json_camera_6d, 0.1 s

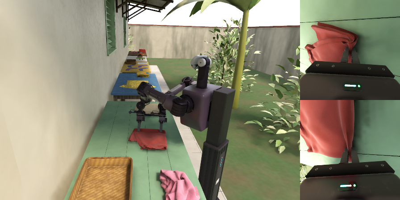R 93 264 1597, -8 99 -6, 2 6 100, 9. L -97 256 1604, -8 99 -6, 2 6 100, 9. Base. Camera 1625, 3 -94 -35
{"right": {"position": [0.093, 0.264, 1.597], "rotation": [-0.997, -0.080, 0.023, 0.018, 0.063, 0.998], "gripper": 0.009}, "left": {"position": [-0.097, 0.256, 1.604], "rotation": [-0.997, -0.080, 0.021, 0.015, 0.065, 0.998], "gripper": 0.009}, "base": [0.000, 0.000, 0.000]}

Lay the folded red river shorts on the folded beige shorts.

{"right": {"position": [0.094, 0.256, 1.596], "rotation": [-0.997, -0.076, 0.023, 0.018, 0.059, 0.998], "gripper": 0.004}, "left": {"position": [-0.096, 0.247, 1.602], "rotation": [-0.997, -0.081, 0.022, 0.017, 0.063, 0.998], "gripper": 0.005}, "base": [0.000, 0.000, 0.000]}
